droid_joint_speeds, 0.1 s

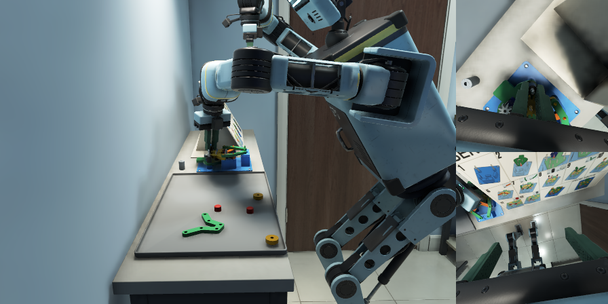R joints 159 40 -88 107 -53 105 -107, 398 -170 1145, 0 0 -100, 0 -100 0, 110. L joints 130 18 -104 93 95 -67 17, 532 9 875, 11 -18 -98, -85 -53 0, 13. Torso joints 355. Base. Camera 406 1185 1181, 6 -96 -27, -100 -5 -3

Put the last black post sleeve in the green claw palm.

[0.00, 0.00, 0.00, 0.00, 0.00, 0.00, 0.00, 0.00, -0.05, 0.00, -0.02, 0.00, -0.05, 0.03, 0.01, 1.00, 0.000, 0.000, 0.000, 0.00]
